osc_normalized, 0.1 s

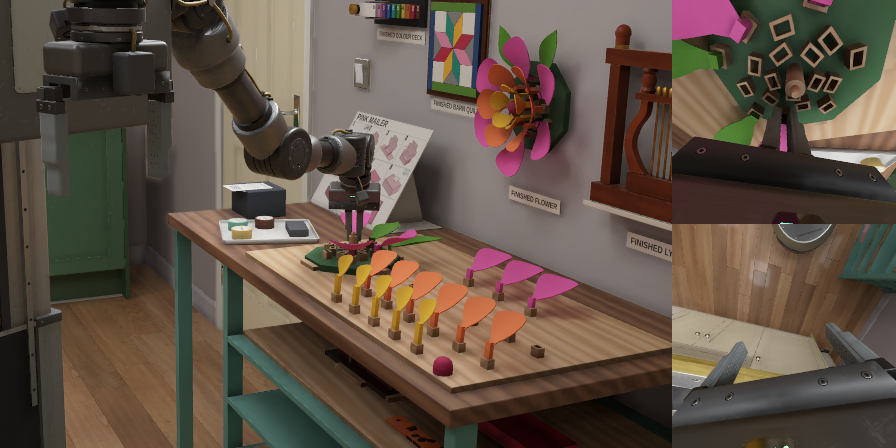R 505 -279 1260, 0 0 -100, 0 100 0, 110. L -4 867 901, -13 21 -97, -85 -53 0, 10. Base. Camera 1203 -893 1432, -57 79 -23, 81 59 2

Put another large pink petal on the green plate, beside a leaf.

[0.000, 0.000, 0.000, 0.000, 0.000, 0.000, -1.00, -0.005, -0.002, 0.002, 0.004, 0.002, -0.001, 0.70, 0.000, 0.000, 0.000]
